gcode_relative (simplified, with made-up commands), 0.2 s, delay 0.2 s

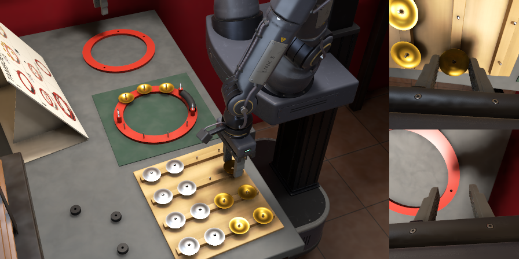R 431 -401 911, 0 0 -100, 21 -98 0, 44. L 291 326 847, 0 0 -100, 6 -100 0, 43. Camera 681 1041 1766, -27 -66 -70, -93 37 0

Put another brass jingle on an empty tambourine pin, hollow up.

T1 G91 G1 X0.1 Y-0.4 Z-0.2
T2 G91 G1 X24.2 Y-35.3 Z8.5 A-0.3 B0.1 C4.6 S39.4
